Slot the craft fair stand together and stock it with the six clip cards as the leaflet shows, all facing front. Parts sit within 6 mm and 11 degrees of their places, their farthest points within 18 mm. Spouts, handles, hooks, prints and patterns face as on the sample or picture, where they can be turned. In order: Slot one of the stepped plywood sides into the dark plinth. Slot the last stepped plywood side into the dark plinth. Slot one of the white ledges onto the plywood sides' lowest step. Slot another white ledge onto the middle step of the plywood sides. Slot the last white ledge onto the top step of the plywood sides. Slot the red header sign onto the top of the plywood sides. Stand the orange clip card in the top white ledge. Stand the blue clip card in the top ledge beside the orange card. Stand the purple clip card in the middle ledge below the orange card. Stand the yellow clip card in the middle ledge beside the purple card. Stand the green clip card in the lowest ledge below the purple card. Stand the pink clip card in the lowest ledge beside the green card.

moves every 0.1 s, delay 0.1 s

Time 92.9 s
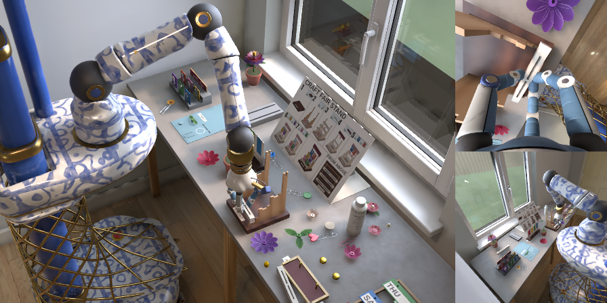C544 R507818526505600494406503466009t500481646i509506643m498506644e479695577

hold
Rm515484486
hold
R500500500500499500500
R501500500500497500500
R502500500500496500500
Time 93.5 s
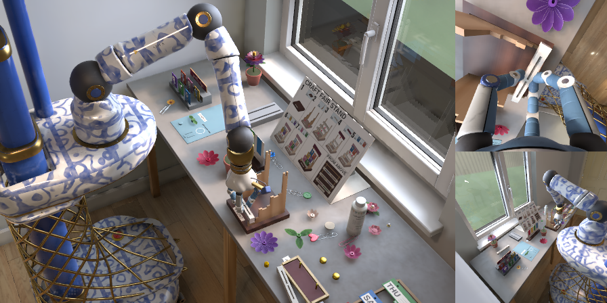C544 R507818526505600494406503466009t500481646i509506643m498506645e480695577

R502499500500496500500m514483487
R502499500500495500500
R502500501500495499500e500501502
R502500501500496499500
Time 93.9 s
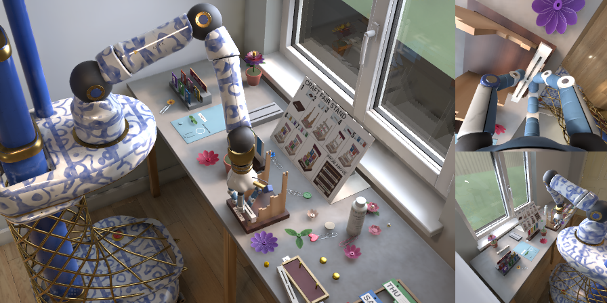C544 R508818527505600494408502460008t500481646i509506643m498506645e480695577

R502499500500497500500
R501499500500498500500
hold
hold
